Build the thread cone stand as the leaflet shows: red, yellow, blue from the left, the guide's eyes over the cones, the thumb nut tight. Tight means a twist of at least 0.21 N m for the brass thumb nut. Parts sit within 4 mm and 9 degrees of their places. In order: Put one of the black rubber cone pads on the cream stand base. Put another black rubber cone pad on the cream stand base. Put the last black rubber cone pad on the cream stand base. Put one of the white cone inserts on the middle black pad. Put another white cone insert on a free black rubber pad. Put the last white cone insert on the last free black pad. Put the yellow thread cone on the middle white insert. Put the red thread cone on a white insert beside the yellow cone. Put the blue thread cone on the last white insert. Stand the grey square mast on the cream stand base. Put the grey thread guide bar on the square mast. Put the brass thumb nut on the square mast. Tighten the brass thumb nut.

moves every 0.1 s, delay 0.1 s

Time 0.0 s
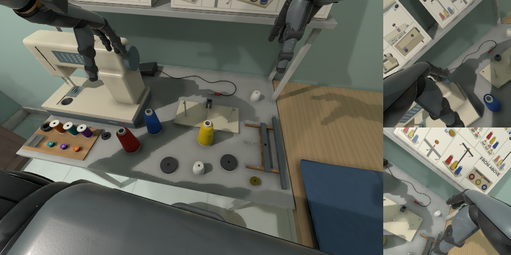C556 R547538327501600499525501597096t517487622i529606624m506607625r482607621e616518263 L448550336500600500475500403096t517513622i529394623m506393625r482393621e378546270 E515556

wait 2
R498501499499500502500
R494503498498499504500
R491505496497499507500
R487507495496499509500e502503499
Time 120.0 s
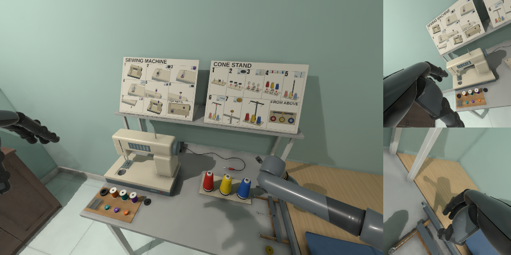C534 R603656347500600492600501509032t517523623i526571625m506571624r485572621e614585269 L422549300504600506513506401096t517513622i529394623m506393625r482393621e373557224 E497534

R509515496500517499500
R509515497500516499500e491507507
R508512498500514500500
R505509498500510500500
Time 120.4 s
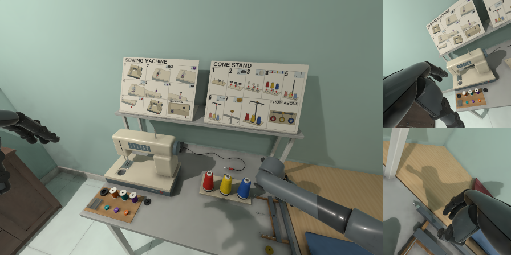C534 R607663346499600492599500484032t517523623i526571625m506571624r485572621e610589271 L422549300504600506513506401096t517513622i529394623m506393625r482393621e373557224 E497534

R503505498500505500500
hold
hold
hold
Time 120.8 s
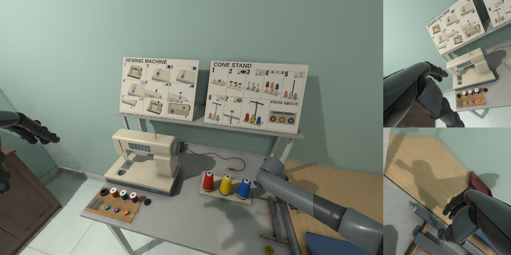C534 R608664346498600492597500477032t517523623i526571625m506571624r485572621e609590272 L422549300504600506513506401096t517513622i529394623m506393625r482393621e373557224 E497534

R500505501499500499500
R499511501
R499514500
R500513499
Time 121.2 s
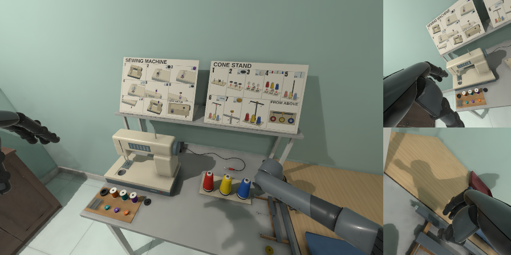C534 R608669346499600491597499477032t517523623i526571625m506571624r485572621e607592272 L422549300504600506513506401096t517513622i529394623m506393625r482393621e373557224 E497534

R500513498
R500513498
R499508499
R500503500
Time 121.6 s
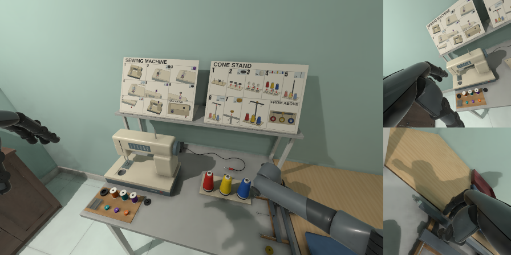C534 R608673345499600491597499477032t517523623i526571625m506571624r485572621e606594273 L422549300504600506513506401096t517513622i529394623m506393625r482393621e373557224 E497534

hold
hold
R500499500t500503500i500497500m500498500r500497500
Rt500505500i500495500m500495500r500495500
Ri500495500r500495500
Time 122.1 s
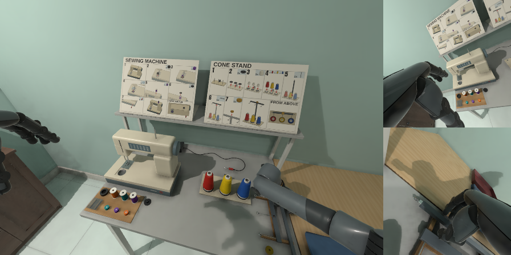C534 R608673345499600491597499477029t517524623i526569625m506570624r485570621e606594273 L422549300504600506513506401096t517513622i529394623m506393625r482393621e373557224 E497534

Rt500504500i499495500m500495500r500495500
Rt500503500i499495500m500495500r500495500
Rt500503500i499495500m500495500r500495500
Rt500504500i499494500m500495500r500495500
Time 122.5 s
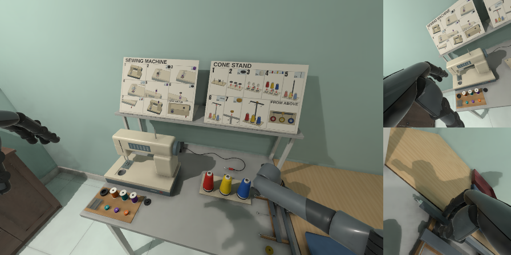C534 R608673345499600491597499477018t517529623i525563625m506563624r486563621e606594273 L422549300504600506513506401096t517513622i529394623m506393625r482393621e373557224 E497534

Rt500504500i499494500m500495500r500495500
Rt500504500i499494500m500495500r500495500
Rt500504500i500500499m500495500r500495500
Rt500506498i500495498m500499499r500498499
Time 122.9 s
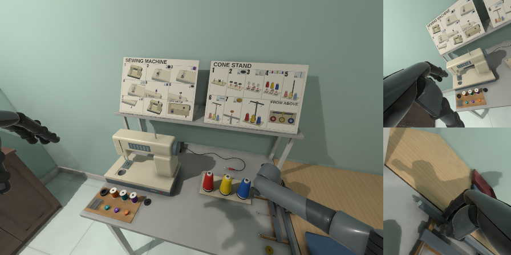C534 R608673345499600491597499477009t517532624i524557625m506558625r486558621e606594273 L422549300504600506513506401096t517513622i529394623m506393625r482393621e373557224 E497534

Rt502521492i499487495m500495497r500496498
Rt504534484i498479491m500491495r500494498
Rt505537481i498478490m500490495r500494498
R500499500i498477489m500489495
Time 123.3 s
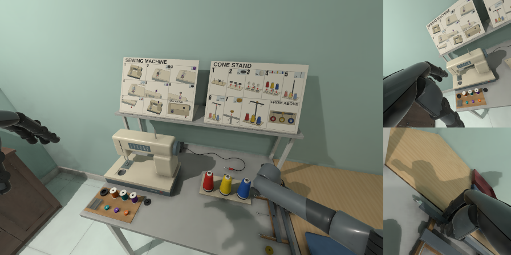C534 R608673345499600491597499477006t517534623i524556625m506557624r487557621e606594273 L422549300504600506513506401096t517513622i529394623m506393625r482393621e373557224 E497534

R500493500r500494497
R500485500
R500476500
R500469501501498501500
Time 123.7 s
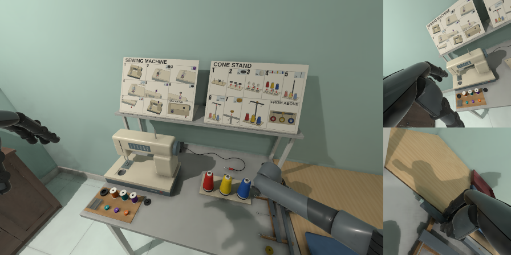C534 R608669345499600491597499477006t517535623i524557625m506557625r487555620e608592272 L422549300504600506513506401096t517513622i529394623m506393625r482393621e373557224 E497534

R500466503504493504500m500488494r500498500e519481490
R500466505507488507500
R499468507509486508500
R498470507509486509500
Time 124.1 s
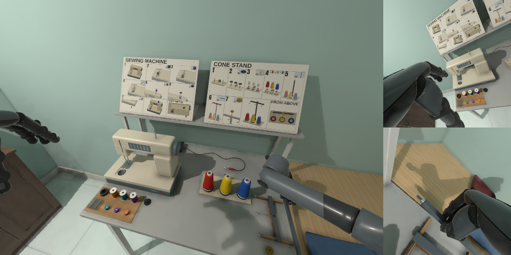C534 R608655347493600499599507490005t516535623i524557625m506558625r487555620e617583265 L422549300504600506513506401096t517513622i529394623m506393625r482393621e373557224 E497534

R497472507510486509500
R495472508511486508500
R494473508512487508500
R493473508512487508500e512476481
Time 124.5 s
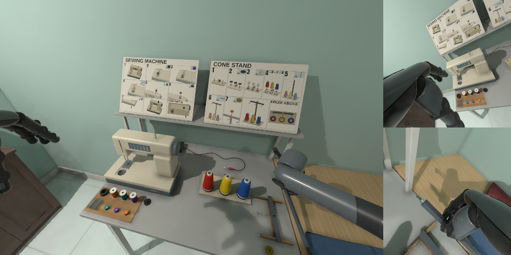C534 R605643351480597512597519512005t516535623i524557625m506558625r487555620e623575257 L422549300504600506513506401096t517513622i529394623m506393625r482393621e373557224 E497534

R492474507512487508500t507535482m500487492r500497499e511475481
R491476508512487508500e509477482
R490477508513488508500
R490477508513488508500
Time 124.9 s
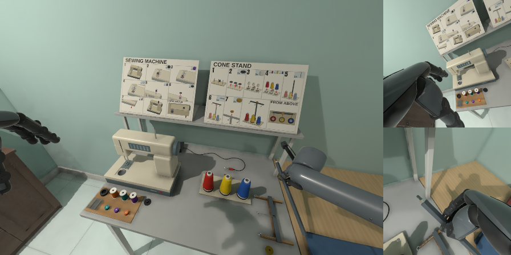C534 R601632355465591524590525535005t517535623i524557625m506558625r487554620e627565249 L422549300504600506513506401096t517513622i529394623m506393625r482393621e373557224 E497534

R490479508513488508500
R490480508513488508500
R490482508513488508500
R489483508514489508500
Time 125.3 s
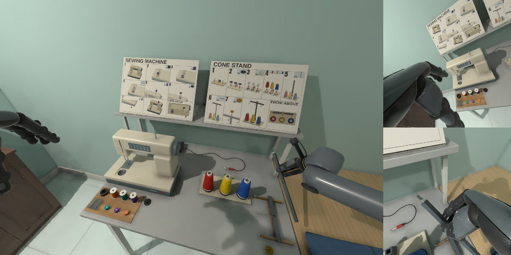C534 R596622359450580533579527555005t517535623i524557625m506557625r487554620e628560243 L422549300504600506513506401096t517513622i529394623m506393625r482393621e373557224 E497534

R489485508514489508500
R489486508514489508500
R490488508514489508500
R489490508514489508500
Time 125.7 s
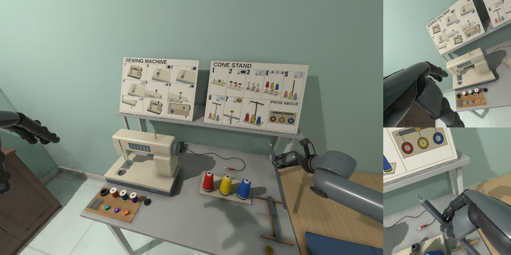C534 R590615363433563539564521574005t517535623i524557625m506557625r487554620e629562239 L422549300504600506513506401096t517513622i529394623m506393625r482393621e373557224 E497534

R489492508514489508500
R488493508514490508500
R487495507514490509500
R485497507514490509500
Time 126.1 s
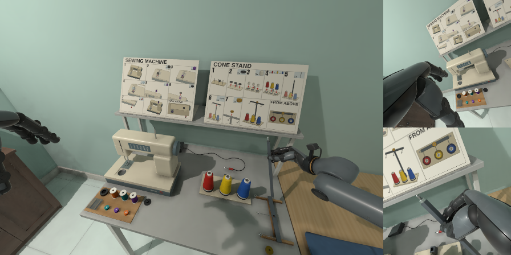C534 R585612366422548540551512585005t517535623i524557625m506557624r487554620e628566240 L422549300504600506513506401096t517513622i529394623m506393625r482393621e373557224 E497534

R485499506514490509500
R483500505514491510500
R481501505514491511500
R479502504513491512500
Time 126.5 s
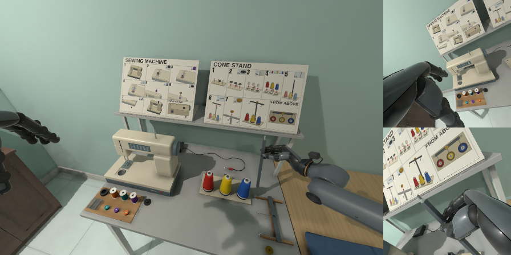C534 R577611368410526535536498593005t517535623i524557625m506557624r487554620e627569247 L422549300504600506513506401096t517513622i529394623m506393625r482393621e373557224 E497534

R477503503513492512500
R475505501513493512500
R472505500513494513500
R471505499512494514500
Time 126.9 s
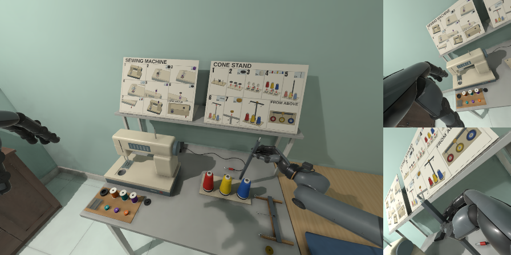C534 R567611369404505528527486595005t517535623i524557625m506557624r487554620e622581253 L422549300504600506513506401096t517513622i529394623m506393625r482393621e373557224 E497534

R474504499510496512500t507535482i498476488m500487493r500499500
R480503499507497509500
R489502499
hold
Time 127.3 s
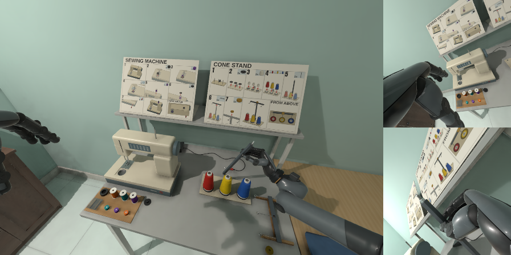C534 R557612368403487522524478594005t518535623i524557625m506557624r487553620e616590257 L422549300504600506513506401096t517513622i529394623m506393625r482393621e373557224 E497534

R501499500500500500500
R501499500
R500500500500501500500
R500501499500504499500
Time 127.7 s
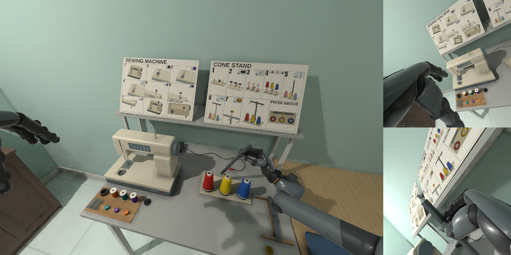C534 R557612368403487522524478594005t518535623i524557625m506557624r487553620e616590257 L422549300504600506513506401096t517513622i529394623m506393625r482393621e373557224 E497534

R501502498500506497500
R501502498500508496500
R501502498501508495500
R500504498500507496500t506535482i498475488r500501501
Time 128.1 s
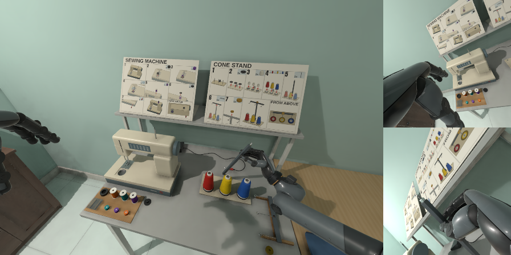C534 R558614368406492532533476591005t518535623i524557625m506557624r487553620e616593252 L422549300504600506513506401096t517513622i529394623m506393625r482393621e373557225 E497534

R500506498500505497500
R500506499500503499500
R500505500
R501503500
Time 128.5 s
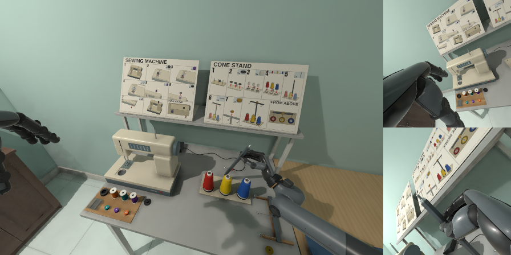C534 R558616368407494537537475589005t518535623i524557625m506557624r487554620e615596249 L422549300504600506513506401096t517513622i529394623m506393625r482393621e373557224 E497534

R500502499
R501501498
R501501497
R502500496
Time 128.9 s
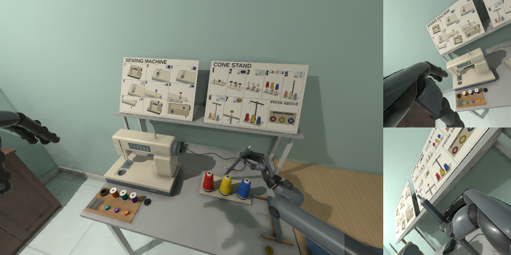C534 R558617367407494537538475589005t518535623i524557625m506557624r487554620e615596249 L422549300504600506513506401096t517513622i529394623m506393625r482393621e373557224 E497534

R502500496
R502500497
R502500497
R500500500499500499500
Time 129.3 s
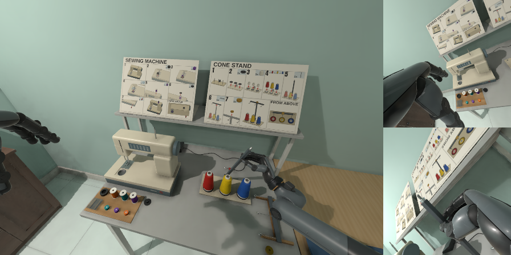C534 R559617366407494537538475589005t517535623i524557625m506557624r487554620e615596247 L422549300504600506513506401096t517513622i529394623m506393625r482393621e373557224 E497534

R498499504498500498500
R495497509495500497500
R492495513493500495500m500486492
R490495515491500494500
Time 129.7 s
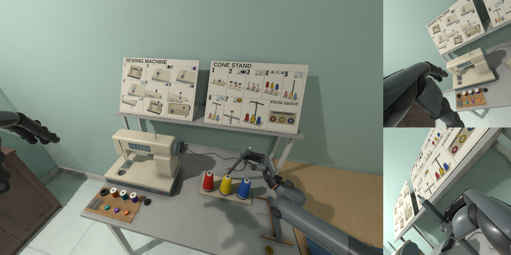C534 R557616369407501537536479591005t517535623i524557625m506557624r487554620e615595249 L422549300504600506513506401096t517513622i529394623m506393625r482393621e373557224 E497534

R489495517490500494500
R489496518491500494500
R490496517491501494500
R491498516492501495500
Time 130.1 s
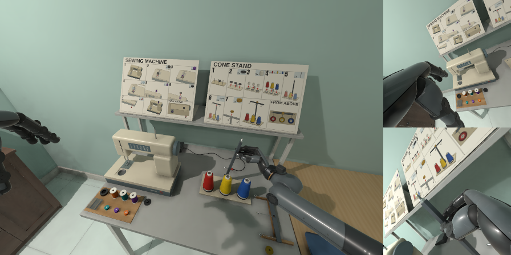C534 R552615377408514536535489593005t517535623i524557625m506557624r487554620e614596253 L422549300504600506513506401096t517513622i529394623m506393625r482393621e373557224 E497534

R492498513493500496500
R496499508496500497500
hold
R500499500
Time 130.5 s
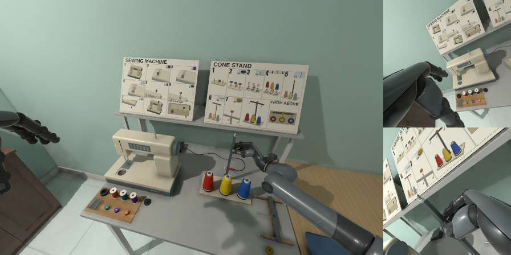C534 R550615380409520535535494594005t517535623i524557625m506557624r487554620e612596256 L422549300504600506513506401096t517513622i529394623m506393625r482393621e373557224 E497534

hold
R500500500
R499504501
R499508501500499500500
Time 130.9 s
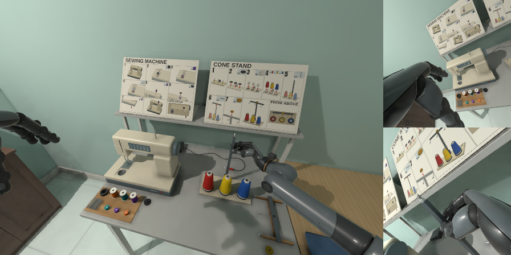C534 R550616381409520535535494594005t517535623i524557625m506557624r487554620e612597256 L422549300504600506513506401096t517513622i529394623m506393625r482393621e373557224 E497534

R500512501
R501515501500499500500
R500513500
R501510500
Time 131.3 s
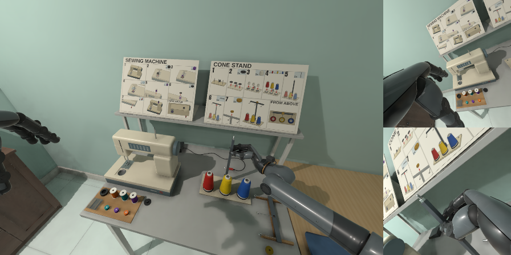C534 R550621381408520534533494594005t517535623i524557625m506557624r487553620e613595259 L422549300504600506513506401096t517513622i529394623m506393625r482393621e373557224 E497534

R500505500
R500501500
hold
hold
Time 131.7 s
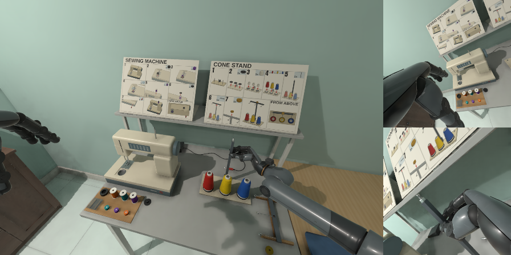C534 R550623381408520534533494594005t518535623i524557625m506557624r487553620e612595259 L422549300504600506513506401096t517513622i529394623m506393625r482393621e373557224 E497534

R500500500t504527489i498481491m500489494
Rt501510497i499493498m500496498
Rt500499500i500501500m500501500r500501500
Rt500499500r500502500
Rt500499500i500502500m500502500r500502500
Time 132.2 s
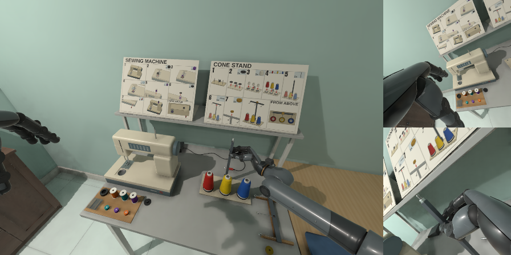C534 R550623381408520534533494594009t517533623i524558625m506558625r487554620e612595259 L422549300504600506513506401096t517513622i529394623m506393625r482393621e373557224 E497534

Rt500499500i500502500m500502500r500503500
Rt500496500i501507500m500506500r499507500
Rt500490500i501511499m500510500r499509500
Rt500489500i501512499m500512500r499514501
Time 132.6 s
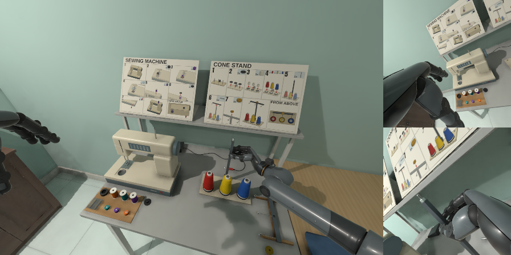C534 R550623381408520534533494594021t517528623i525565625m506565625r486561620e612595260 L422549300504600506513506401096t517513622i529394623m506393625r482393621e373557224 E497534

Rr499511501
Rt500497500r499508500
hold
R502499499
